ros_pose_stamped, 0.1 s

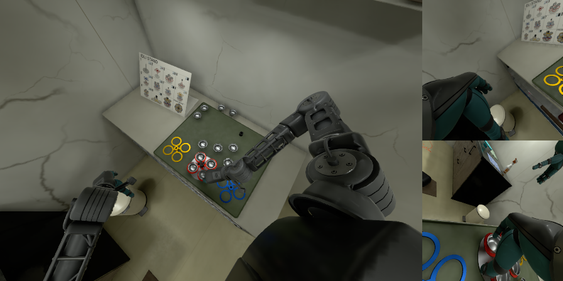R 302 -176 923, 23 -15 -96, 62 79 3, 42, tips 15 8 124, 15 86 125, 6 44 74, -10 40 66. L 527 102 1107, 0 0 -100, -100 0 0, 96, tips 15 12 123, 21 -106 124, 4 -106 125, -13 -107 122. Base. Camera 201 -48 1673, 29 -35 -89, -76 -65 0
right_pose: {position: {x: 0.3024, y: -0.1763, z: 0.9235}, orientation: {x: 0.324, y: 0.935, z: -0.034, w: 0.136}}
right_gripper: {position: 0.0419}
right_thumb: {thumb_x: 0.0145, thumb_y: 0.0078, thumb_z: 0.1244}
right_index: {index_x: 0.0146, index_y: 0.0858, index_z: 0.1254}
right_middle: {middle_x: 0.0062, middle_y: 0.0436, middle_z: 0.0741}
right_ring: {ring_x: -0.0103, ring_y: 0.0400, ring_z: 0.0656}
left_pose: {position: {x: 0.5265, y: 0.1021, z: 1.1068}, orientation: {x: -0.707, y: 0.707, z: 0.000, w: 0.000}}
left_gripper: {position: 0.0960}
left_thumb: {thumb_x: 0.0150, thumb_y: 0.0120, thumb_z: 0.1231}
left_index: {index_x: 0.0211, index_y: -0.1056, index_z: 0.1242}
left_middle: {middle_x: 0.0040, middle_y: -0.1062, middle_z: 0.1253}
left_ring: {ring_x: -0.0126, ring_y: -0.1069, ring_z: 0.1215}
base: {forward: 0.0000, left: 0.0000, turn_left: 0.000}

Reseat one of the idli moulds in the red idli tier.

right_pose: {position: {x: 0.3272, y: -0.1676, z: 0.9294}, orientation: {x: 0.285, y: 0.934, z: -0.065, w: 0.206}}
right_gripper: {position: 0.0425}
right_thumb: {thumb_x: 0.0146, thumb_y: 0.0067, thumb_z: 0.1244}
right_middle: {middle_x: 0.0062, middle_y: 0.0432, middle_z: 0.0743}
right_ring: {ring_x: -0.0104, ring_y: 0.0407, ring_z: 0.0649}
left_pose: {position: {x: 0.5266, y: 0.1022, z: 1.1068}, orientation: {x: -0.707, y: 0.707, z: 0.000, w: 0.000}}
base: {forward: -0.0002, left: 0.0000, turn_left: 0.000}
